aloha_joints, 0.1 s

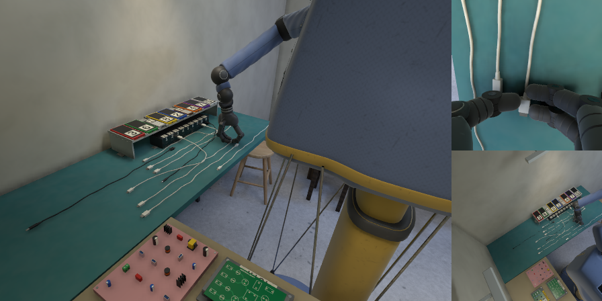R joints 78 56 -115 114 -71 -18 147, 526 -391 5, -13 -12 -98, 99 0 -13, 8, tips 0 -20 158, 15 8 159, -15 14 160. Torso joints 850. Base. Camera -7 686 629, 40 -77 -49, -87 -49 5
[1.360, 0.971, -2.001, 1.983, -1.231, -0.308, 2.568, 0.05, 0.000, -0.020, 0.158, 0.015, 0.008, 0.159, -0.015, 0.014, 0.160, 0.850, 0.000, 0.000, 0.000]

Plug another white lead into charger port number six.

[1.360, 0.969, -2.002, 1.982, -1.232, -0.309, 2.569, 0.00, 0.000, -0.010, 0.154, 0.015, 0.005, 0.157, -0.015, 0.006, 0.157, 0.850, 0.000, 0.000, 0.000]
